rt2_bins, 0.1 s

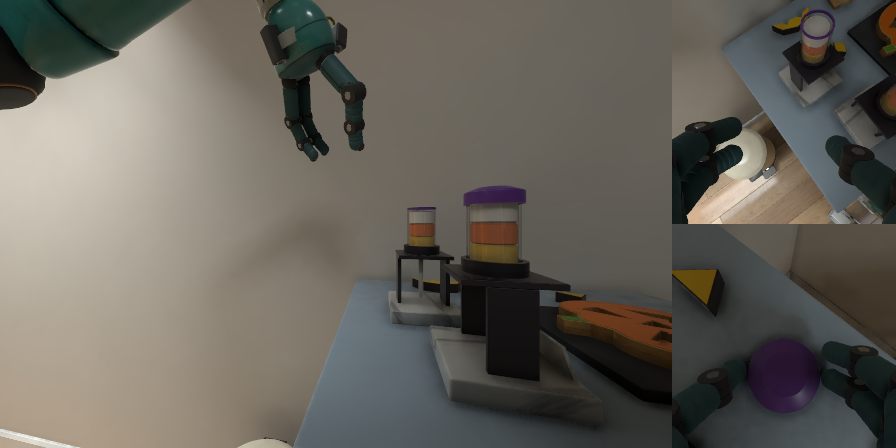R 410 -585 821, 19 -52 -83, -86 -49 11, 56, tips 0 -37 146, 12 36 146, -12 36 147. L 489 -6 1070, 42 -35 -84, -76 -64 -11, 62, tips 0 40 146, 12 -39 146, -12 -39 147. Base. Head -1 0. Camera 183 -2 959, 100 -2 0, -2 -100 0

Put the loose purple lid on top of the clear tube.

0 128 128 128 128 128 128 167 128 133 127 128 126 128 128 125 127 128 128 128 128 128 128 129 128 128 128 128 128 128 128 128 128 128 128 128 128 128
